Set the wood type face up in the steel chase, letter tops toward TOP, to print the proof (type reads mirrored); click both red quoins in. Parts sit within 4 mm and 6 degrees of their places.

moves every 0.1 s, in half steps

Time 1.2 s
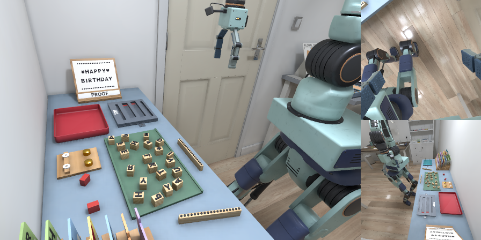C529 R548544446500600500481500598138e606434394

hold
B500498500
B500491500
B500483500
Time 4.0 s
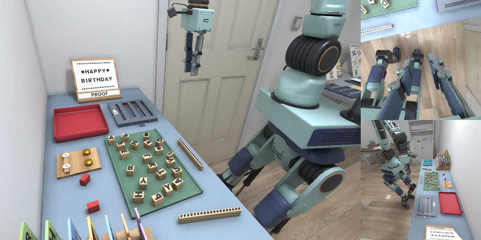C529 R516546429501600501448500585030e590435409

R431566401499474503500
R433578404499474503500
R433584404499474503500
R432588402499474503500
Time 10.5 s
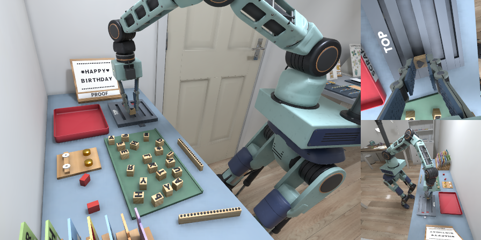C529 R462591437508600505588491547023e524485391

R500512500
R497506499
R497504499
R499504498497500505500
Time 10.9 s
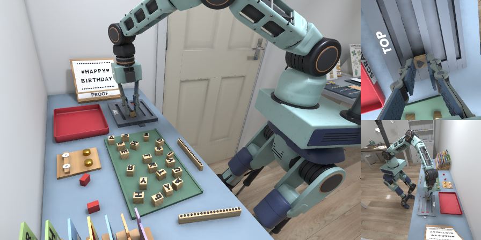C529 R462594436508600505588491547023e523486391

R502504499496500508500
R503506501494500508500
R504508501496500508500
R504508499498500507500
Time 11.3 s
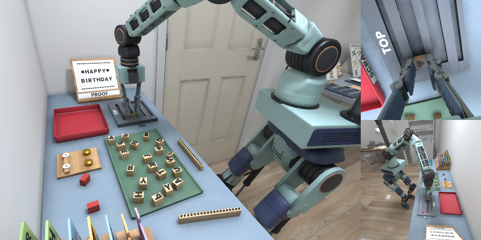C529 R462595437502600501588498547023e525483392

R501504497
R500504500498500501500
hold
hold
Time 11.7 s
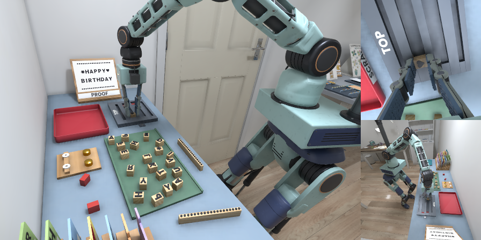C529 R463596437500600501588500547023e525482392

hold
R500500500500500500510
R500500500500500500507
hold
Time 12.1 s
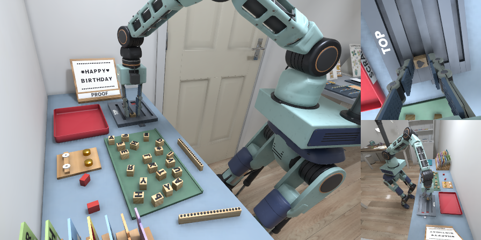C529 R463596437500600500588500547030e525482392

hold
R500496500
R500490500
R503478495500498500500
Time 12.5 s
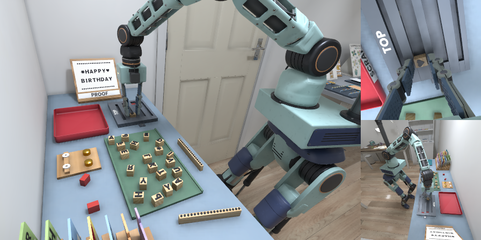C529 R463595436500600500588500547030e525482392

R506466487500494500500
R515462470500484500500
R526474445500472500500e532464464
R536486418500460500500
